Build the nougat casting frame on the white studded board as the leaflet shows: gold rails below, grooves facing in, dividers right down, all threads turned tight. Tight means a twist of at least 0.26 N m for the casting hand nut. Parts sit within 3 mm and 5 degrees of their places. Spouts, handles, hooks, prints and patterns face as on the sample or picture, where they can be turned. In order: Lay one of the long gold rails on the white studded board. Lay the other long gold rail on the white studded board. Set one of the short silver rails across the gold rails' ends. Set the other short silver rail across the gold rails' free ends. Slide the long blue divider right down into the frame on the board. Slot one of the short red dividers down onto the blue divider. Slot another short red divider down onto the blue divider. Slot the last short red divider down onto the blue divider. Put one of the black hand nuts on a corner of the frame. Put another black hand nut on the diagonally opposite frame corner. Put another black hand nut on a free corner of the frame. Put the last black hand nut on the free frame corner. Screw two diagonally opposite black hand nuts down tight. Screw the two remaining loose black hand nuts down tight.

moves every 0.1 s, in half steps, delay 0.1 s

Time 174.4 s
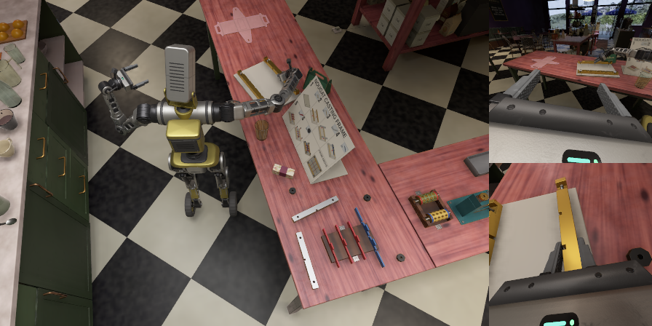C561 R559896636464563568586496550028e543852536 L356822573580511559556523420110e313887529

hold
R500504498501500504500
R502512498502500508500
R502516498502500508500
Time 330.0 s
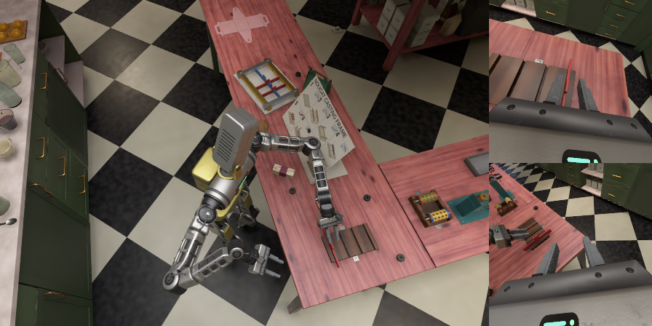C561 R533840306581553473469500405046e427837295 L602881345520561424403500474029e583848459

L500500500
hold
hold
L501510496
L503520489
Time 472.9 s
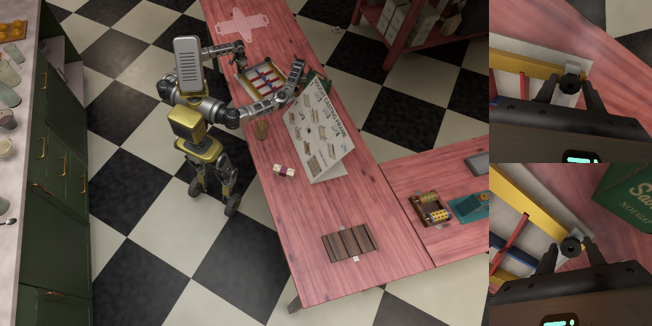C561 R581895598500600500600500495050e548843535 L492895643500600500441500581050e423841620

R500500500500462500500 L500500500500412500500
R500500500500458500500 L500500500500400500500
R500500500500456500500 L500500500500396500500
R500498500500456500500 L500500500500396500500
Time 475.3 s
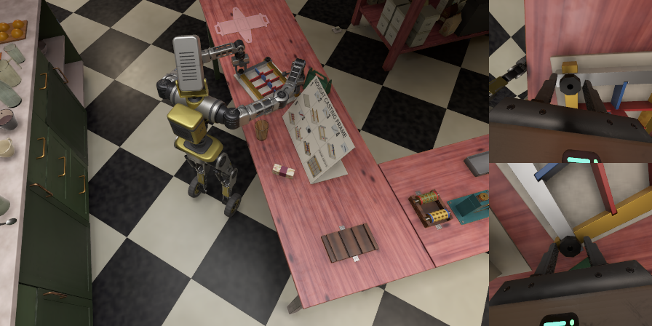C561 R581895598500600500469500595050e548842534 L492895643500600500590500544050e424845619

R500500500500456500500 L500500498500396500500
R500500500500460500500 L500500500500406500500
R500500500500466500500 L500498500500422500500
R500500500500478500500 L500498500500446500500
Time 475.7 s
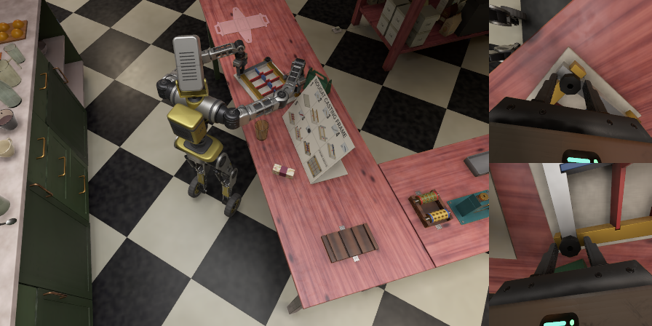C561 R581895598500600500441500581050e548841534 L492895643500600500539500592050e424845619

L500500500500476500500
R500500500500498500500 L500502500500494500500
hold
R500500500500500500460 L500500500500500500460
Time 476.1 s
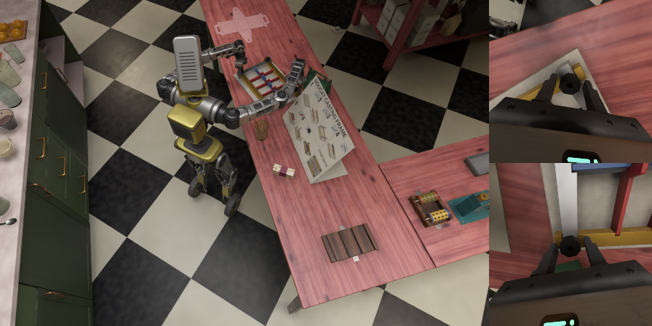C561 R581895598500600500435500576050e548841534 L492895643500600500522500598050e424845619

R500500500500500500460 L500500500500502500460
R500500500500500500462 L500500500500502500460
L500500502500500500490
R500500500500506500500 L500500502500514500490
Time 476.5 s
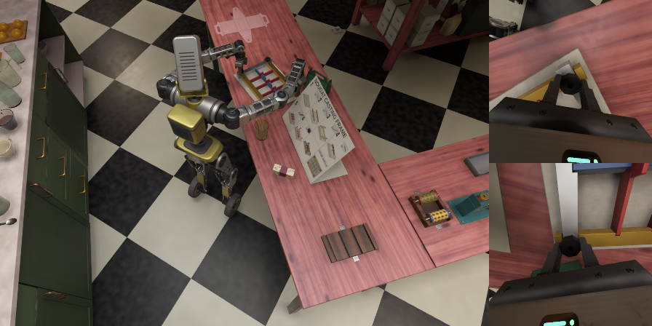C561 R581895598500600500435500576035e548841534 L492895643500600500523500597035e424845619

R500502500500518500500 L500500502500538500490
R500502500500530500500 L500500502500564500500
R500502500500538500500 L500500502500588500500
R500502500500542500500 L500502502500602500500
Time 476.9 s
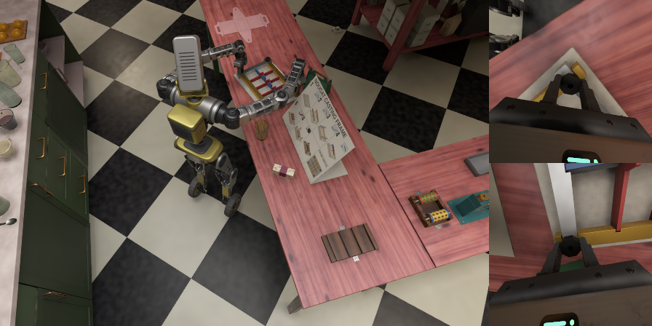C561 R581895598500600500448500586035e548841534 L492895643500600500554500584035e424845619

R500504500500544500500 L500502502500604500500
R500504500500546500500 L500502502500604500500
R500504500500546500500 L500502502500604500500
R500504500500544500500 L500502502500604500500
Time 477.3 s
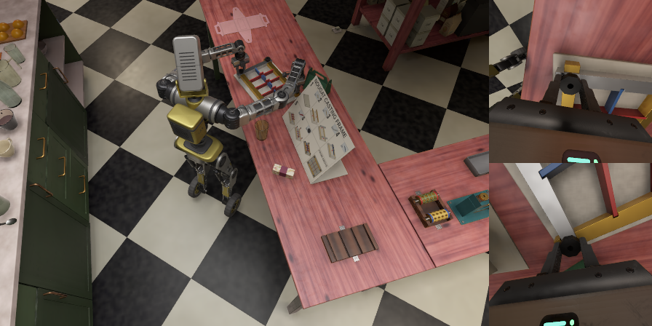C561 R581895598500600500479500598035e548842534 L492895643500600500598500522035e424844619

R500504500500544500500 L500502502500604500500
R500504500500544500500 L500502502500606500500
R500504500500544500500 L500502502500606500500
R500504502500544500500 L500502502500604500500
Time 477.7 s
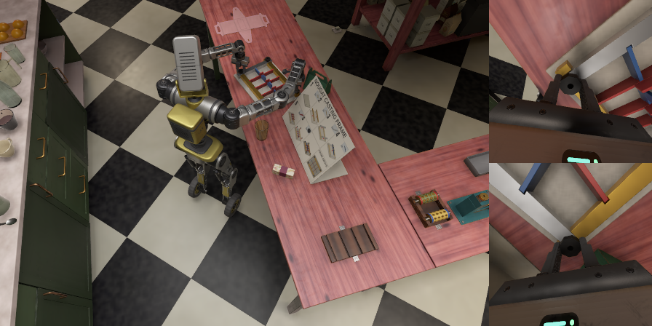C561 R581895598500600500512500599035e548842534 L492895643500600500585500447035e423843620

R500504502500546500500 L500502502500604500500
R500504502500546500500 L500502502500604500500
R500504502500544500500 L500502502500604500500
R500504502500544500500 L500502502500604500500
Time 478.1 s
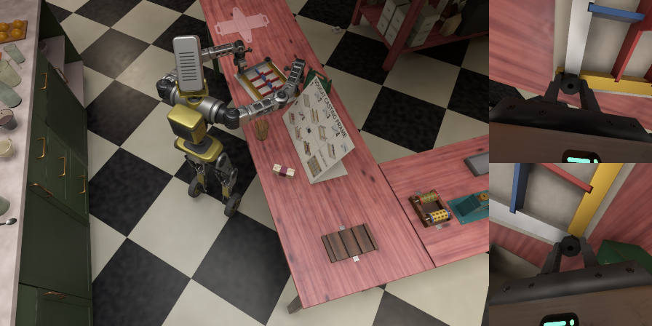C561 R581895598500600500544500590035e548842534 L492895643500600500524500403035e423842620

R500504502500544500500 L500502502500606500500
R500504502500544500500 L500502502500606500500
R500504502500544500500 L500502502500604500500
R500504502500546500500 L500502502500604500500
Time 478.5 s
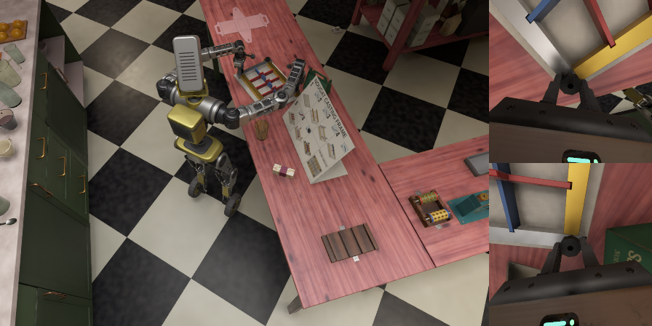C561 R581895598500600500571500570035e548842534 L492895643500600500449500414035e423842620

R500504502500546500500 L500502502500604500500
R500504502500544500500 L500502502500604500500
R500504502500544500500 L500502502500604500500
R500504502500544500500 L500502502500606500500
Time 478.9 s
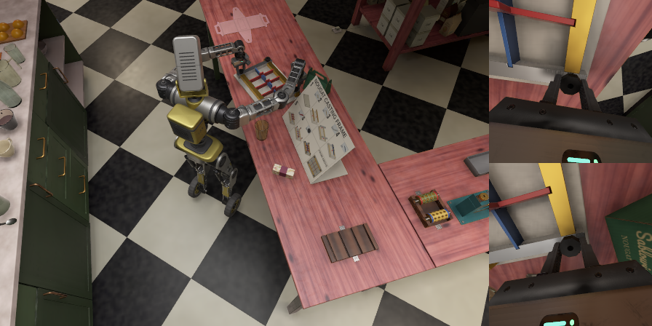C561 R581895598500600500590500543035e548842534 L492896643500600500404500473035e423841620

R500504502500544500500 L500502502500606500500
R500504502500544500500 L500502502500604500500
R500504502500546500500 L500502502500604500500
R500504502500542500500 L500502502500596500500
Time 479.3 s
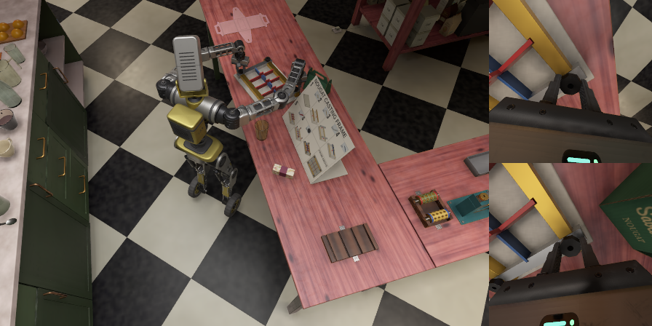C561 R581895598500600500599500511035e548843534 L492896643500600500413500549035e423841620

R500504502500534500500 L500502502500580500500
R500504502500522500500 L500502502500554500500
L500502502500524500500
hold
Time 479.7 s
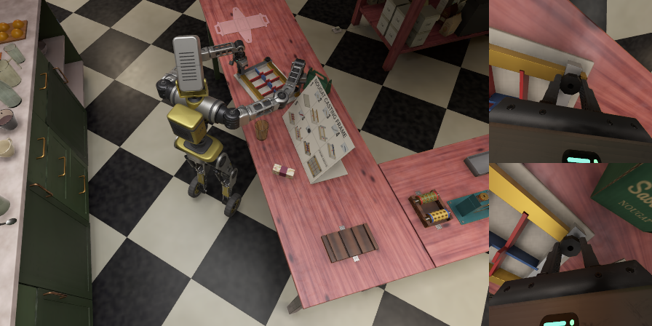C561 R581895598500600500599500489035e548843534 L492896643500600500447500585035e423840620

hold
R500504502500500500515 L500502502500500500515
hold
hold
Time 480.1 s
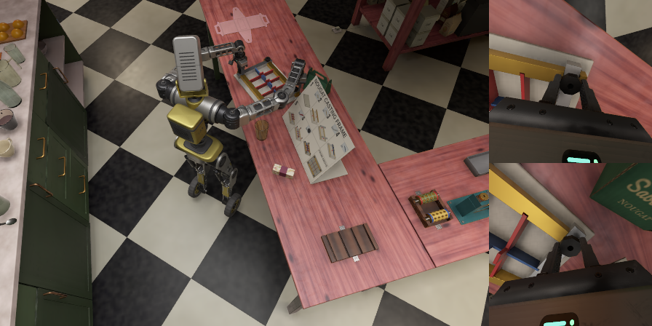C561 R581895598500600500599500489050e548843534 L491896643500600500448500585050e423840620

hold
R500498500500498500500 L500500498500494500500
R502498500500488500500 L500500498500474500500
R500500500500476500500 L500500500500448500500
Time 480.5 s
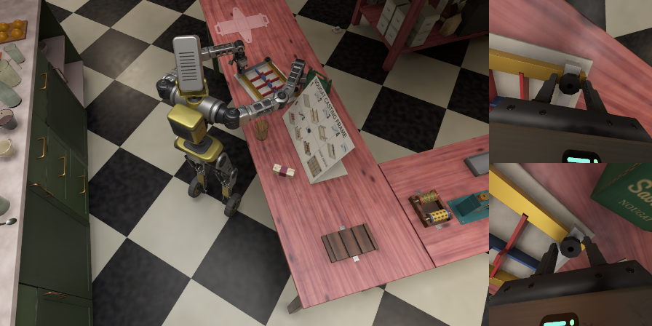C561 R581895598500600500600500490050e548843534 L492896643500600500444500583050e423840620

R500500500500466500500 L500500500500422500500e502508500
R500500500500460500500 L500500500500404500500
R500500500500456500500 L500500500500398500500
R500498500500456500500 L500498500500396500500
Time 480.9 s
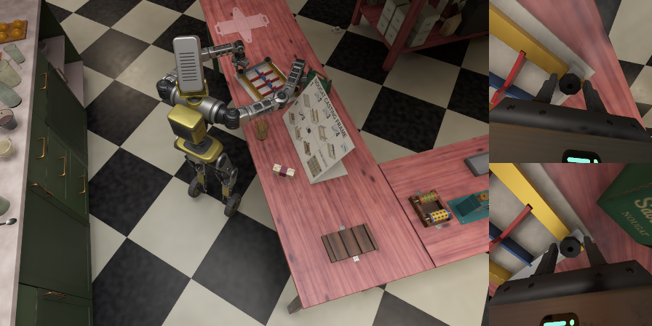C561 R581895598500600500599500517050e548843534 L491896643500600500407500537050e423841620

R500500500500456500500 L500500500500396500500
R500500500500456500500 L502500500500396500500
R500500500500456500500 L500500500500396500500
R500498500500456500500 L500500500500396500500
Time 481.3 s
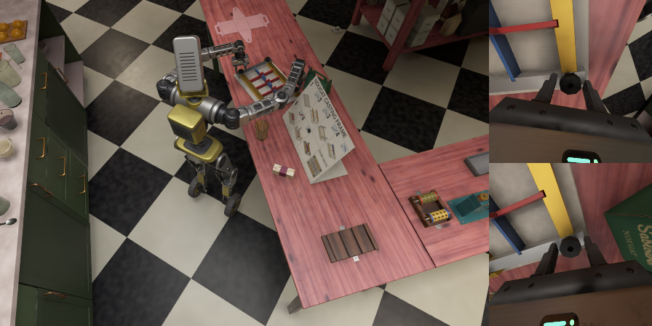C561 R581895598500600500588500548050e548843534 L492896643500600500408500462050e423842620

R500500500500456500500 L500500500500394500500
R500500500500456500500 L500500500500394500500
R500500500500456500500 L500500500500396500500
R500500500500456500500 L500500500500396500500
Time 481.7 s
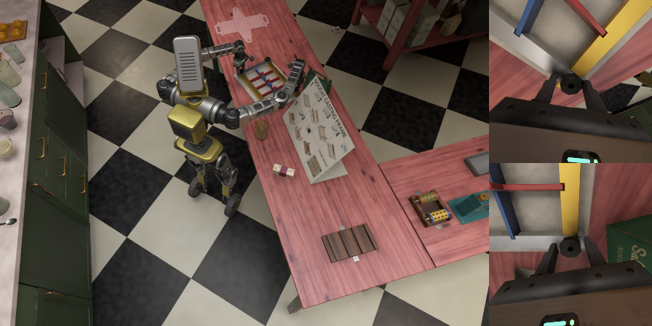C561 R581895598500600500567500574050e548842534 L492896643500600500461500408050e423842620

R500500500500456500500 L500500500500396500500
R502500500500456500500 L500500500500396500500
R500500500500456500500 L500500500500396500500
R500500500500456500500 L500500500500396500500
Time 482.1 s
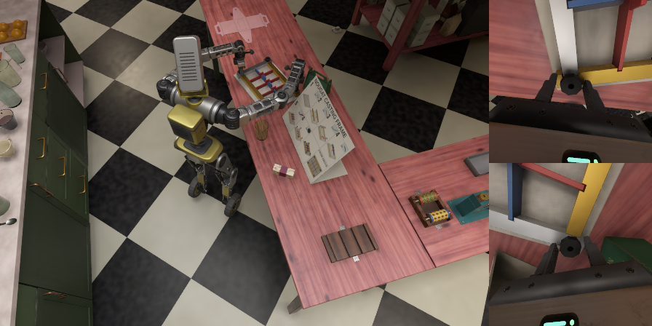C561 R581895598500600500540500592050e548842534 L492896643500600500536500407050e423842620

R500500500500456500500 L500500500500396500500
R500500500500456500500 L500500500500396500500e498512498
R500500500500456500500 L500500500500394500500
R500500500500456500500 L500500500500394500500
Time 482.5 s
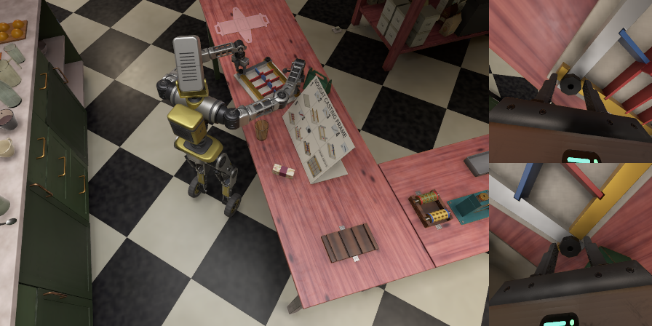C561 R581895598500600500507500600050e548842534 L492896643500600500591500459050e423844620

R500500500500456500500 L500500500500396502500
R500500500500456500500 L500500500500396502500
R500500500500456500500 L500500498500396500500
R500500500500456500500 L500500498500396500500
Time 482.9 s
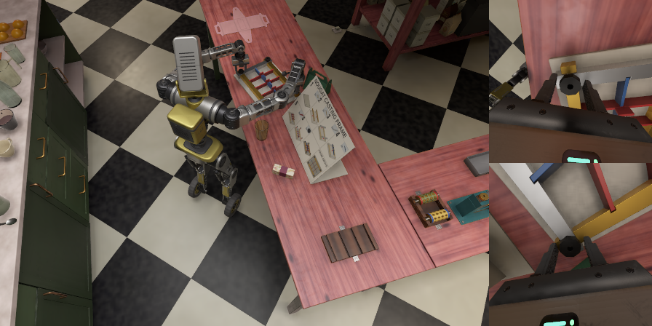C561 R581895598500600500475500597050e548842534 L492896643500600500594500534050e424845619

R500500500500456500500 L500500500500396500500
R500500500500458500500 L500500500500398500500
R500500500498464500500 L500500500500412500500
R500500500498472500500 L500500500500432500500
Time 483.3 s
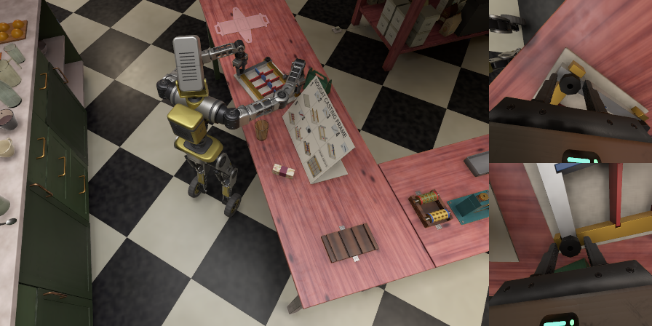C561 R581895598500600500446500584050e548841534 L492896643500600500545500589050e424845619

R500500500500484500500 L500500500500462500500
hold
hold
R500500500500500500460 L500500500500500500460
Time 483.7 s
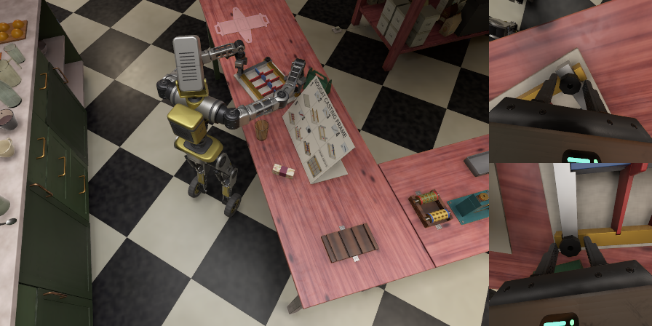C561 R581895598500600500437500578050e548841534 L492896643500600500523500597050e424846619

R500500500500500500460 L500500500500500500460
R500500500500500500460 L500500500500500500462
R500500500500500500490
R500500500500502500490 L500500502500504500500
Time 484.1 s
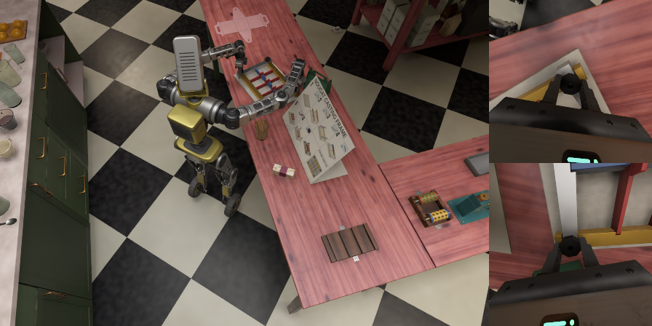C561 R581895598500600500437500578035e548841534 L492896643500600500523500597035e424846619

R500500500500512500490 L500500502500526500500
R500500500500522500500 L500500502500552500500
R500502500500532500500 L500500502500578500500
R500502500500540500500 L500502502500596500500
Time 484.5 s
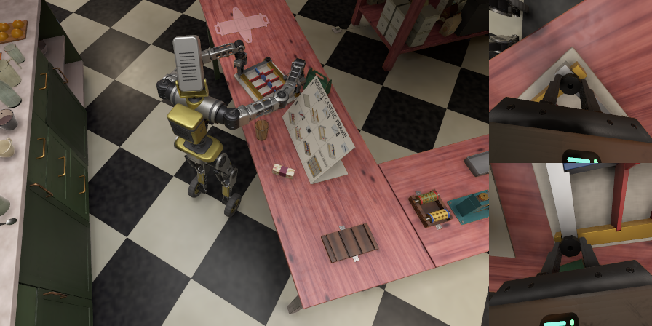C561 R581895598500600500449500586035e548841534 L492896643500600500555500584035e424845619

R500502500500544500500 L500502502500604500500
R500502500500546500500 L500502502500604500500
R500502500500544500500 L500502502500604500500
R500502500500544500500 L500502502500604500500
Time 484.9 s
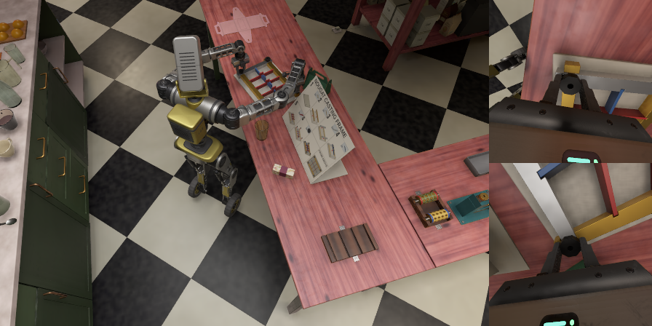C561 R581895598500600500480500598035e548842534 L492896643500600500598500522035e424844619

R500502500500544500500 L500502500500604500500
R500502500500544500500 L500502500500604500500
R500502500500544500500 L500502500500604500500
R500502502500544500500 L500502502500606500500
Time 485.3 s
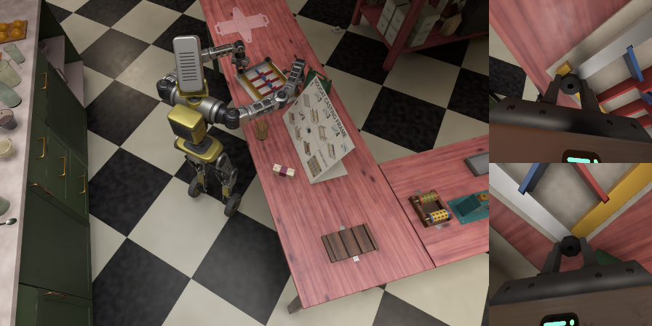C561 R581895598500600500513500599035e548842534 L492896643500600500585500448035e423843620

R500502502500544500500 L500502502500606500500
R500502502500544500500 L500502502500604500500
R500502502500544500500 L500502500500604500500
R500502502500544500500 L500502500500604500500
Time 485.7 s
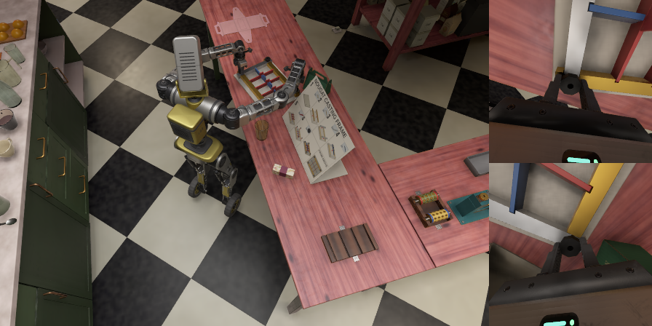C561 R581895598500600500545500590035e548842534 L492896643500600500524500403035e423842620

R500502502500544500500 L500502500500604500500
R500502502500544500500 L500502502500604500500
R500502502500544500500 L500502502500606500500
R500502502500544500500 L500502502500606500500
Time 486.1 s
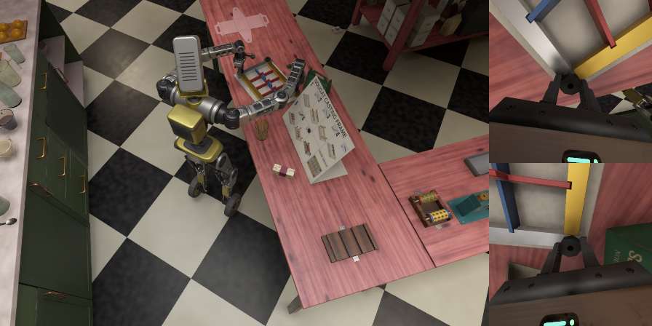C561 R581895598500600500571500570035e548842534 L492896643500600500450500414035e423842620

R500502502500544500500 L500502502500604500500
R500502502500544500500 L500502502500604500500
R500502502500544500500 L500502502500604500500
R500502502500544500500 L500502502500604500500
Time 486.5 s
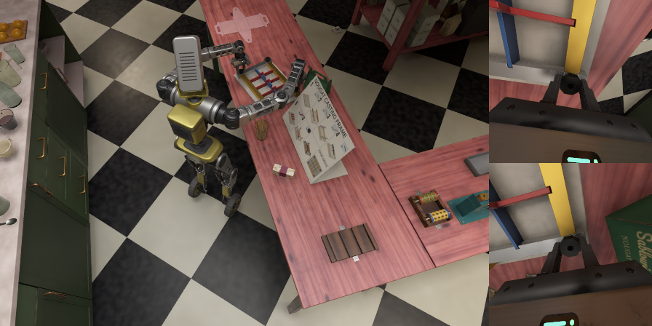C561 R581895598500600500590500543035e548842534 L492896643500600500404500473035e423841620

R500502502500544500500 L500502502500604500500
R500502502500544500500 L500502502500604500500
R500502502500544500500 L500502502500604500500
R500502502500542500500 L500502502500602500500
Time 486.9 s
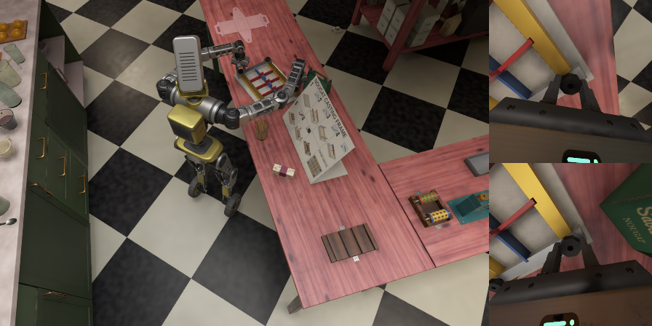C561 R581895598500600500599500512035e548843534 L492896643500600500412500548035e423841620

R500502502500536500500 L500502502500588500500
R500502502500528500500 L500502502500568500500
R500502502500516500500 L500502502500540500500
R500502502500506500500
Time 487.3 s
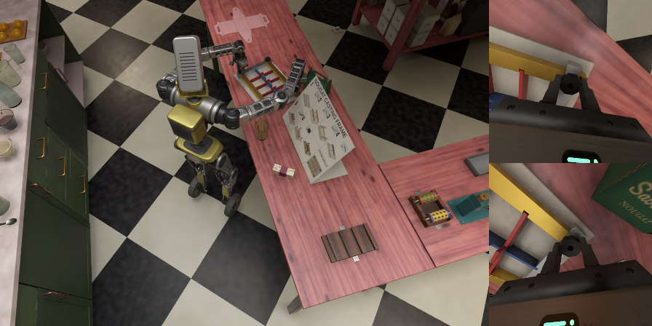C561 R581895598500600500600500491035e548843534 L492896643500600500445500583035e423841620

hold
hold
R500502502500500500515
hold
hold
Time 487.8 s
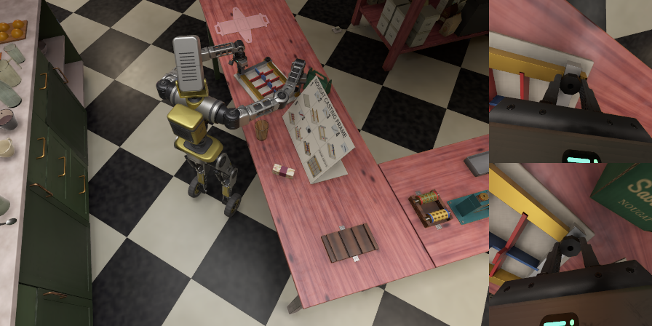C561 R581895598500600500599500490050e548843534 L492896643500600500446500584035e423841620

hold
R502500500500486500500
R502500500500462500500
R500500502500436500500
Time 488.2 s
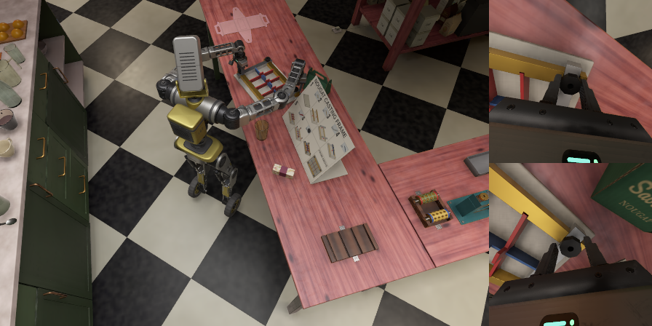C561 R581895598500600500600500498050e548843534 L492896643500600500446500584035e423841620

R500500502500414500500
R500500502500402500500
R500500500500398500500
R500500500500396500500
